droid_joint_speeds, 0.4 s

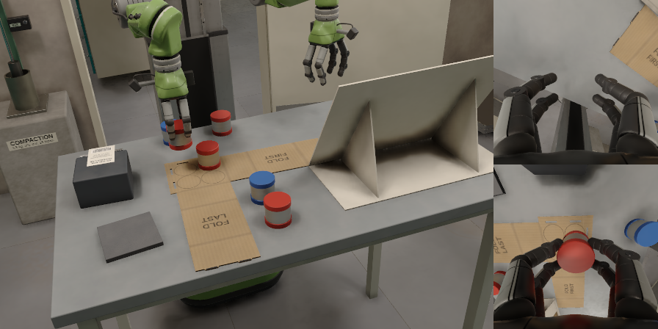R joints -4 -5 57 51 134 128 -37, 527 -166 116, 0 0 -100, -100 8 0, 36, tips 18 -26 146, 18 26 146, -18 26 146, -18 -26 146. L joints 10 -24 64 70 125 142 -129, 445 261 140, 0 0 -100, 43 -90 0, 57, tips 19 36 146, 18 -36 146, -18 -37 146, -18 37 146. Torso joints 845. Base. Camera 1580 -306 635, -82 24 -52, 32 95 -8

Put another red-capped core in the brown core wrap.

[0.00, 0.05, -0.17, 0.01, 0.11, -0.18, 0.11, 0.83, 0.000, 0.000, 0.000, 0.000, 0.000, 0.000, 0.000, 0.000, 0.000, 0.000, 0.000, 0.000, 0.00, 0.00, 0.00, 0.00, 0.00, 0.00, 0.00, 0.55, 0.000, 0.000, 0.000, 0.000, 0.000, 0.000, 0.000, 0.000, 0.000, 0.000, 0.000, 0.000, 0.000, 0.000, 0.000, 0.000]
